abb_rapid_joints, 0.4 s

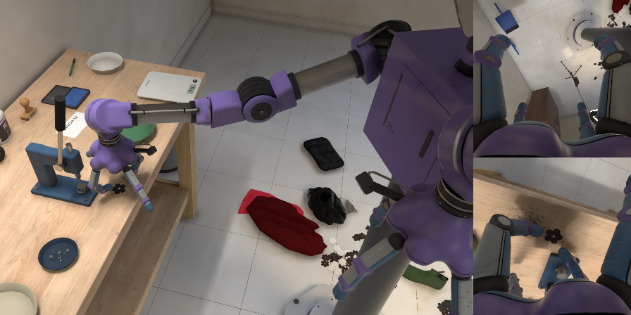R joints 63 2 30 36 -112 1, 793 -290 23, 2 -3 -100, 83 56 0, 47, tips 0 -35 168, 145 0 158, 0 32 162, -147 0 157. L joints 24 140 127 -68 103 -99, 329 363 435, 0 0 -100, 0 -100 0, 195, tips 0 110 179, 110 0 179, 0 -110 179, -110 0 179. Camera 681 626 1007, -19 -69 -70, -97 22 4
T_ROB_R: MoveAbsJ [63.4,1.9,30.0,36.0,-112.5,1.0], vmax, fine, tool0;
T_ROB_R: g_MoveTo 47.0;
T_ROB_R: Set_thumb [0.0,-35.1,167.5];
T_ROB_R: Set_index [145.3,0.0,157.7];
T_ROB_R: Set_middle [0.0,31.5,162.2];
T_ROB_R: Set_ring [-146.5,-0.1,157.2];
T_ROB_L: MoveAbsJ [24.1,139.6,126.6,-68.5,102.7,-99.3], vmax, fine, tool0;
T_ROB_L: g_MoveTo 195.4;
T_ROB_L: Set_thumb [0.0,109.8,178.8];
T_ROB_L: Set_index [109.9,0.0,178.8];
T_ROB_L: Set_middle [0.0,-109.9,178.8];
T_ROB_L: Set_ring [-109.9,0.0,178.8];

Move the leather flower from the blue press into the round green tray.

T_ROB_R: MoveAbsJ [63.4,1.9,28.5,34.9,-110.3,-0.1], vmax, fine, tool0;
T_ROB_R: g_MoveTo 47.1;
T_ROB_R: Set_thumb [0.0,-33.8,162.9];
T_ROB_R: Set_index [145.8,0.0,157.7];
T_ROB_R: Set_middle [0.0,33.5,163.3];
T_ROB_R: Set_ring [-146.6,-0.2,156.8];
